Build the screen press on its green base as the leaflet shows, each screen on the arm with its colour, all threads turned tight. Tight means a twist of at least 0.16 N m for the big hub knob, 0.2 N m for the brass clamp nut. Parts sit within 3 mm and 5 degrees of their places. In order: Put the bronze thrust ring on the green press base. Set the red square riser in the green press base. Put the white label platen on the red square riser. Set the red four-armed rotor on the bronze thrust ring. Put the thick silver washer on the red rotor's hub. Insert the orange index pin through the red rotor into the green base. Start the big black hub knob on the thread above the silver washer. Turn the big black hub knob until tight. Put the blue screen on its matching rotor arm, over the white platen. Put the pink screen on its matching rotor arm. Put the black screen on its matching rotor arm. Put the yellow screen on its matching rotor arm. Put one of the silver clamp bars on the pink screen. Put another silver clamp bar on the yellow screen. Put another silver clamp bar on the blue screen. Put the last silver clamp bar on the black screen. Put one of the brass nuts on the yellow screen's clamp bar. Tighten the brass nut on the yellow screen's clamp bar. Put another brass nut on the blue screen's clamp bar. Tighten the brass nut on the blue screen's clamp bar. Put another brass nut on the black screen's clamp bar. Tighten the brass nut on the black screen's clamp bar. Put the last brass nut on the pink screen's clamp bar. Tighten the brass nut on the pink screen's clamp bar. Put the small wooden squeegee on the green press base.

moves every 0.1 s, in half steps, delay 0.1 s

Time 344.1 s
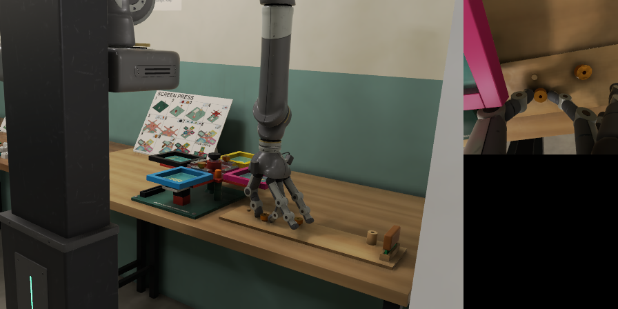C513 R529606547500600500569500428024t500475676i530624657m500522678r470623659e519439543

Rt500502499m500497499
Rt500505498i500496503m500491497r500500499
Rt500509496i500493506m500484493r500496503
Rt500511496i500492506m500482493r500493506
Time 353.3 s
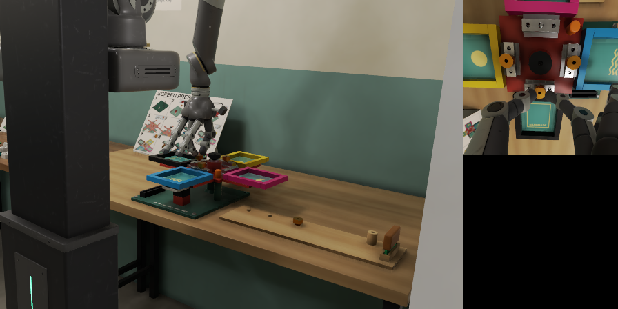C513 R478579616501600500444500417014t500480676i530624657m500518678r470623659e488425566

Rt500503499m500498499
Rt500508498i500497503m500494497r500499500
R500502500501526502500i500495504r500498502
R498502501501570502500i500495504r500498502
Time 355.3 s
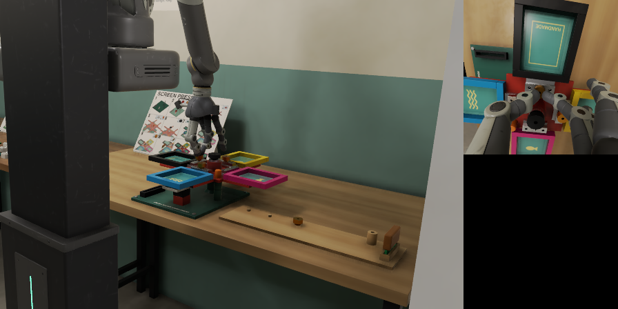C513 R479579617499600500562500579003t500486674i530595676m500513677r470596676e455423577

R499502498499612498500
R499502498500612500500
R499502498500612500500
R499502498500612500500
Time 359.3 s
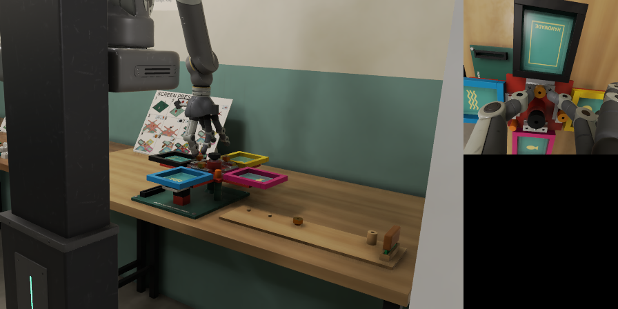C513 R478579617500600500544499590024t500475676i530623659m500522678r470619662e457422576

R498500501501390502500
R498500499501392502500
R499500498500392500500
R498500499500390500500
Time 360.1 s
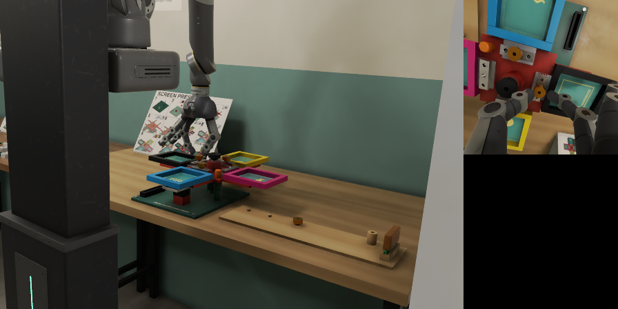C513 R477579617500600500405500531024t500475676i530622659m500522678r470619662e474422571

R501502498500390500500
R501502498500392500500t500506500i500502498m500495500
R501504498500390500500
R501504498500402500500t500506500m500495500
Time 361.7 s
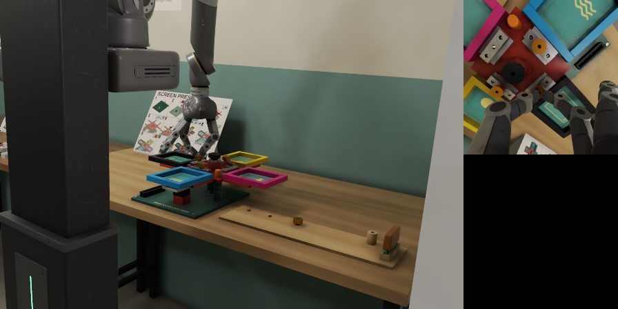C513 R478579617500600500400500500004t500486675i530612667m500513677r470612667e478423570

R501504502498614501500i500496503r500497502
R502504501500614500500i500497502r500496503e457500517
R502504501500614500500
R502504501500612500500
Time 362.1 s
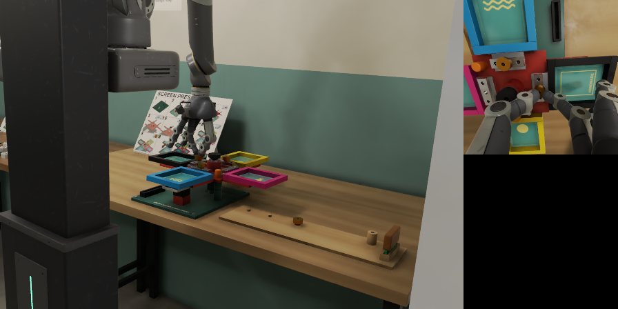C513 R478579617500600500435500576004t500486675i530609670m500513678r470609670e470422573

R502504499500612500500r500500499
R502504499500614500500
R502504499500614500500r500500499
R501504498500614500500r500494503
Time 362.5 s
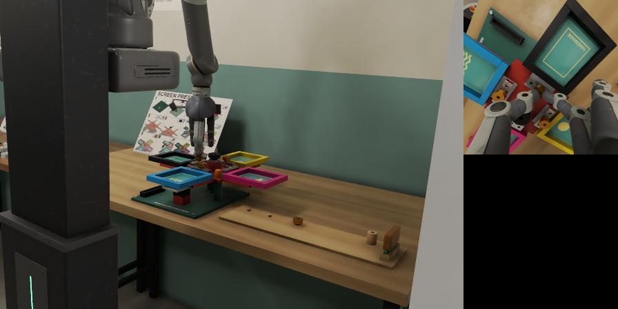C513 R478579617500600500514500599004t500486675i530605672m500513677r470606671e461422576

R501504498499614498500r500492505
R501504498499614498500r500492504e442512517
R501504498500614500500
R501504498500614500500
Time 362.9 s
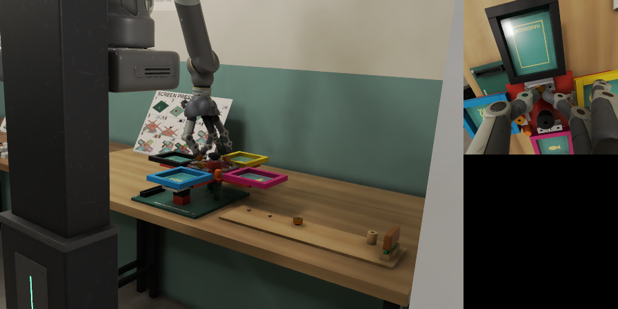C513 R479580617500600500584500554004t500486675i530605672m500513677r470600674e451424578

R499504496500614500500r500497501
R499504496499614498500
R498504499499614498500
R498504499500614500500
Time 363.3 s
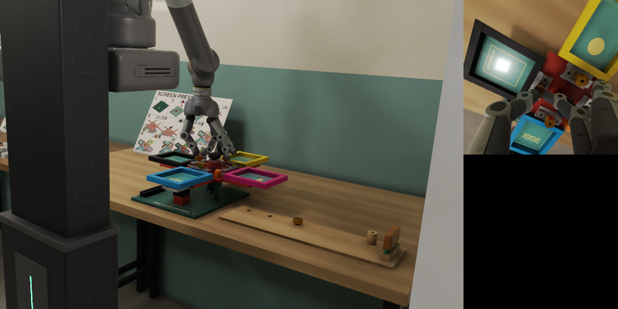C513 R479580616500600500596500472004t500486675i530605672m500513677r470595676e440427580

R498504499500612500500
R498504499500614500500
R498504499500614500500
R496504501500614500500e440544507
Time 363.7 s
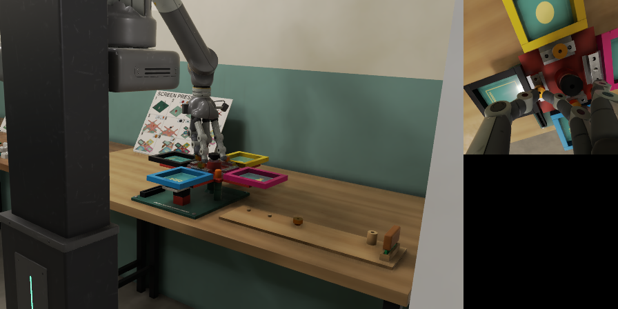C513 R479580616500600500541500409004t500486675i530605672m500513677r470595676e428432582

R496504501500612500500
R496504501500610500500
R499504502498610501500i500504498
R499504502498608501500t500505497i500505496m500490495r500508497
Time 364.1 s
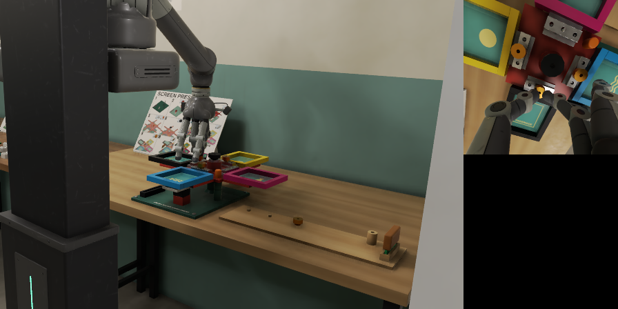C513 R478580616500600501459500409004t500486675i530605672m500513677r470595676e417440583

R499504502499602498500t500497500i500508494m500501499r500517491
R499504502499568498500t500490501i500515489m500508501r500523485
R501504502500526500500t500489501i500513490m500510501r500520486
Rt500489501i500510491r500514489
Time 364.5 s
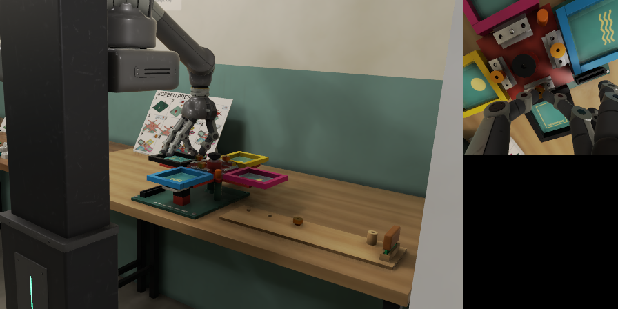C513 R477580616500600500411500455007t500484674i530615665m500515677r470610668e409448583

R502502501t500489502
Rm500501500
Rt500498501r500504496
R501498502t500502500i500501500r500503497
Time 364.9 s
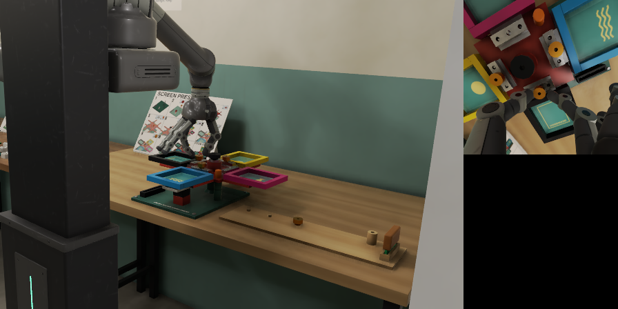C513 R478580616500600500410500457027t500473676i530624657m500523678r470621660e409448583

R501498502t500503500
hold
Rr500503497
hold
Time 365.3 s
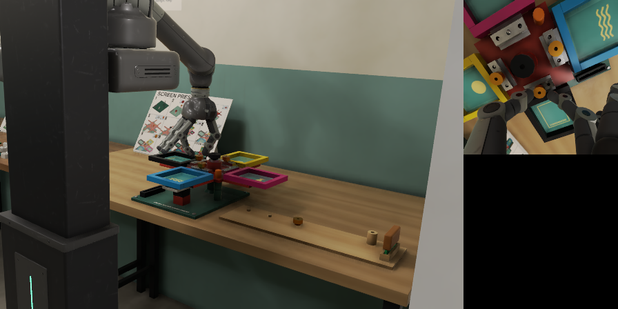C513 R477580616500600500410500457025t500475676i530625657m500523678r470619662e409448583

Rr500503497
R500498500500480500500r500503497
R500494500500438500500r500506494
R502494499500406500500r500507494
R503496497500396500500
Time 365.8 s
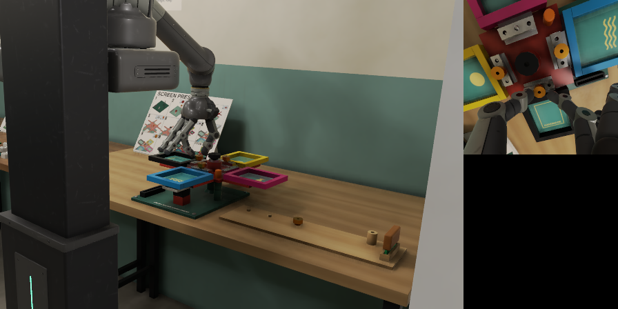C513 R477580617500600500421500438024t500475676i530625657m500523678r470618663e411445583

R503498497500394500500r500505496e539466499
R502500499500392500500r500503497
R502500499500390500500r500501499
R502498501501390502500
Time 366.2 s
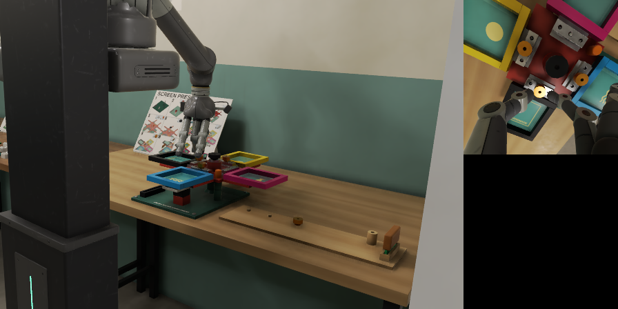C513 R478579616500600500491500400024t500475676i530625657m500523678r470624658e420437583

R502498501501390502500
R502500501500390500500
R502500501500390500500
R501500502500390500500
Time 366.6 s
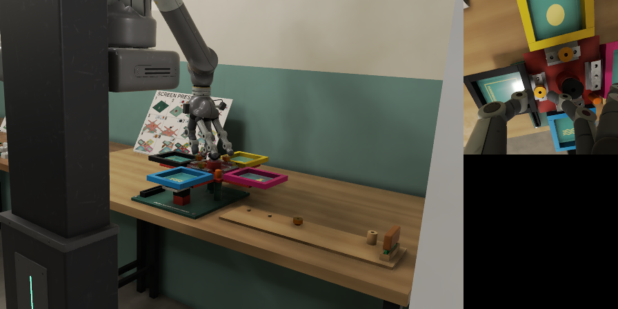C513 R479579616500600500570500429024t500475676i530625657m500523678r470625657e432430582

R502500501500390500500
R501498502500392500500
R499498502500392500500
R498500501498390501500
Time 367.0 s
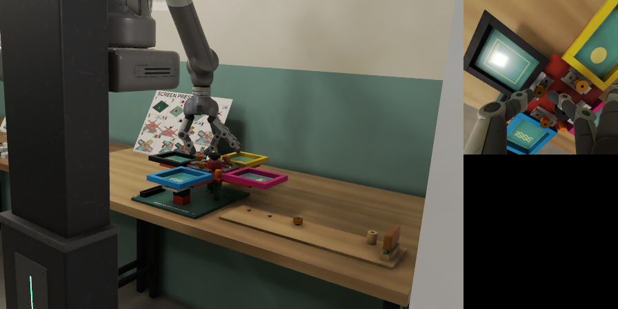C513 R479579617501600500600499506024t500475676i530625657m500522678r470625657e444425579

R501500502499390502500
R501500502501390502500
R500500500500392500500
R498500499500392500500
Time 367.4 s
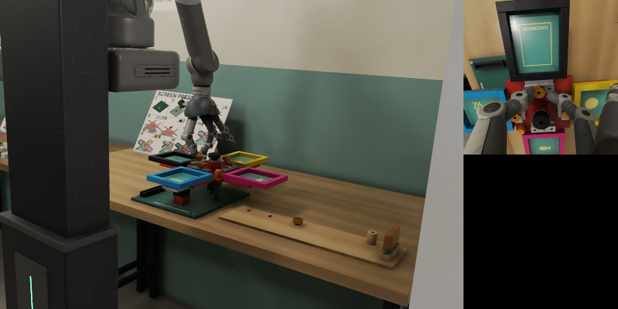C513 R479579618500600500560500580024t500475676i530625657m500522678r470625657e455423577

R496500501500392500500
R498500499500392500500e533498491
R499500498498392501500
R499500498498390501500
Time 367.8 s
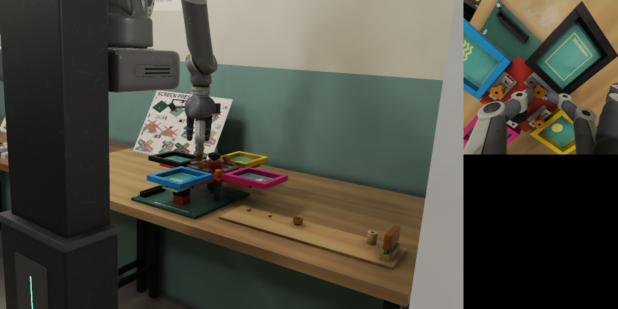C513 R478579618500600500480500598024t500475676i530625657m500522678r470625657e464422575

R499500498500390500500
R499500498500392500500
R498498499500392500500
R499500498500392500500
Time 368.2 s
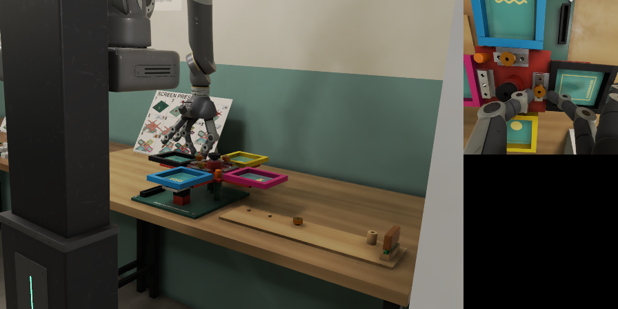C513 R478579617500600500413500548024t500475676i530625657m500522678r470625657e472422572

R501500496500390500500
R501502496500390500500
R501504498500392500500t500506500m500496500
R501506498500392500500e536514487
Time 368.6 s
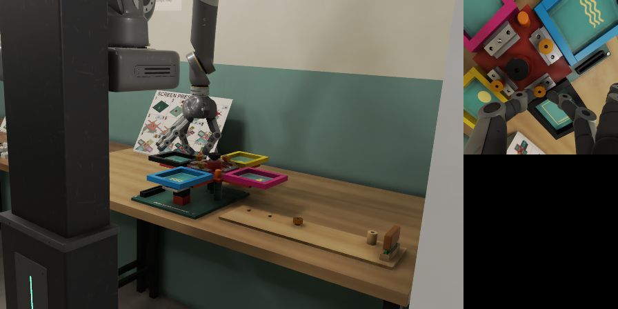C513 R478579617501600500406501466024t500475676i530625657m500522678r470625657e481423569

R502504499500404500500t500506500m500495500
R500500500500446500500t500506500m500495500
Rt500500499m500495500
Rt500499500m500495500
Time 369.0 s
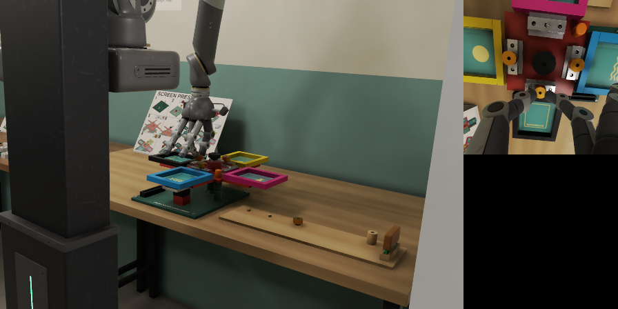C513 R478580616501600500447501415013t500481676i530625657m500517678r470625657e488426567

Rt500504499m500496499r500499501
Rt500509497i500496503m500490495r500495504
Rt500514495i500492507m500484492r500493506
R501502502500534500500i500493506m500485493r500493506
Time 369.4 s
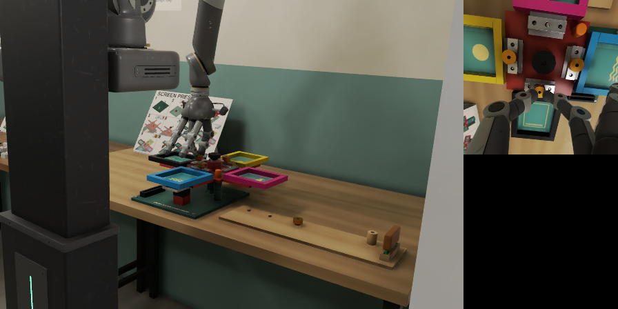C513 R478580616501600500447501415006t500484675i530624658m500513677r470623658e488426567

R501502502500580500500i500492506r500492506
R499502502500604500500i500492506r500492506
R499502502500612500500i500492506r500492506
R499502502501612502500i500492505r500492505e459492516
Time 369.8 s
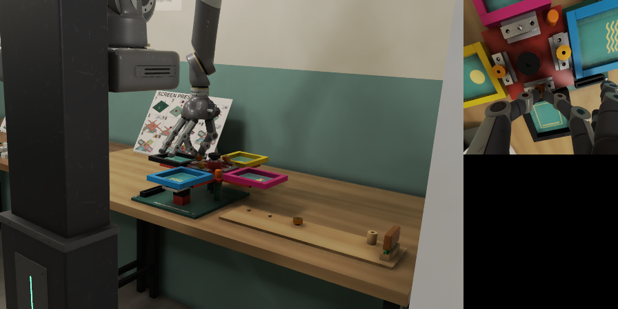C513 R477580617501600500413501451003t500487675i530614666m500513677r470613666e483424568

R501502502501610502500
R501502502500610500500
R501502502500612500500i500495503r500495503
R501502502500612500500i500494503r500494503
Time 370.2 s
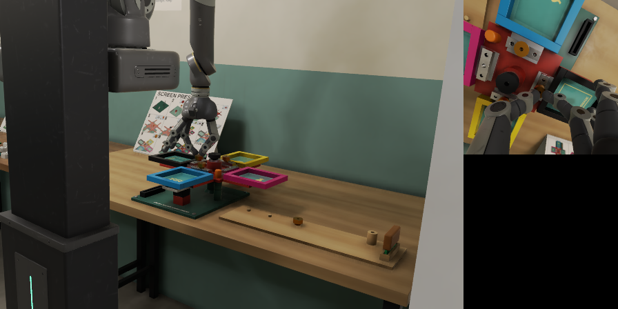C513 R478580617500600500406500535003t500486675i530605671m500512677r470605671e474423572

R501502502500610500500
R501502502500610500500
R500502500500610500500i500496502r500496502
R500502500500610500500
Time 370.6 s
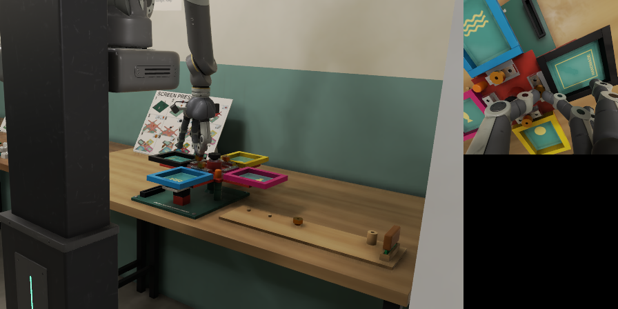C513 R478580617500600500465500594003t500486675i530599674m500512677r470599674e465423575

R500502500500610500500
R500502500500610500500
R500502500502610499500
R498502501502610499500
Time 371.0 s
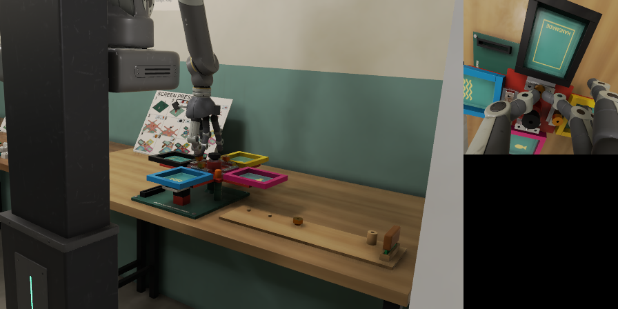C513 R479580617500600499548501588003t500486675i530596676m500512677r470596676e457423577

R498502501500610500500e446510514
R498502501500610500500
R498502499500610500500
R498502499500610500500
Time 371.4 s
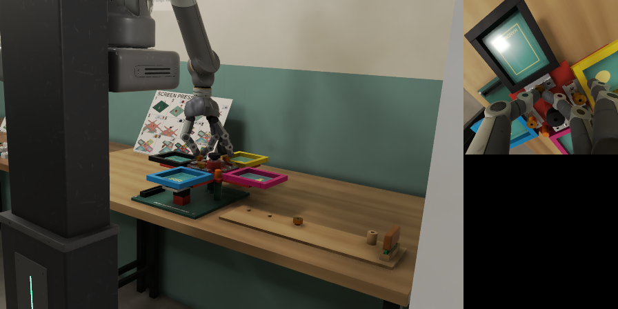C513 R479580617500600500598500521003t500486675i530596676m500512677r470596676e446425580

R498502501499610498500
R496502501499610498500
R496502501500610500500
R498502501500610500500
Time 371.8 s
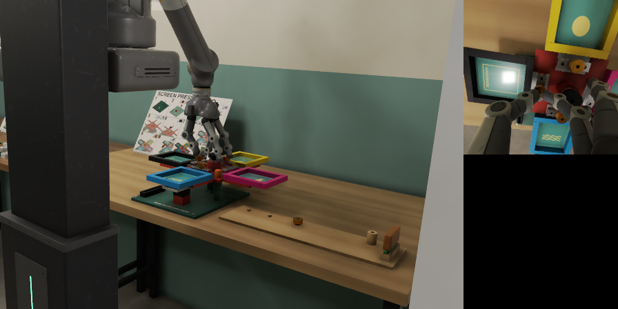C513 R479580616500600500580500440003t500487675i530596676m500513677r470596676e434430582

R498502501500612500500
R496502501499610498500
R496502501499610498500
R498502501500608500500
